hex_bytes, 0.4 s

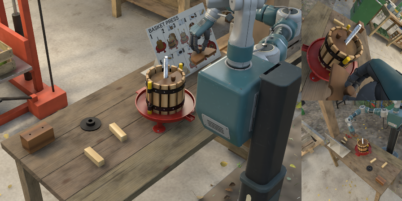R 211 1003 1735, 2 100 -1, -91 1 -41, 12, tips 15 31 124, 24 59 126, 6 58 125, -10 43 56, -22 42 51. Base. Camera 1258, 0 59 80, 100 0 0

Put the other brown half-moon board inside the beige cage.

659BDC60180A7FC81CFFF800800800800800800800800800800800800800800800800800800
